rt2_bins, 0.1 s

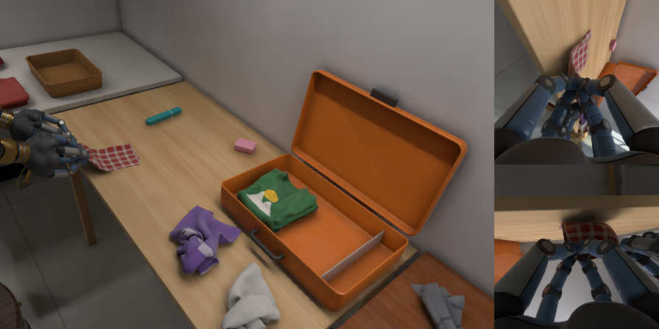R 622 -42 77, 84 14 -53, 30 70 65, 4, tips 0 -10 178, 11 -1 177, -1 14 180, -13 2 179. L 622 57 77, 78 -39 -50, 62 60 50, 2, tips 0 9 177, 10 0 177, -1 -12 177, -10 1 177. Base. Camera 368 -1096 850, 54 58 -61, 77 -63 8

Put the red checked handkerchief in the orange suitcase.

0 133 128 140 130 135 127 255 128 128 128 128 128 128 128 128 128 128 128 128 133 128 140 125 136 132 255 128 128 128 128 128 128 128 128 128 128 128 128 128 128 128
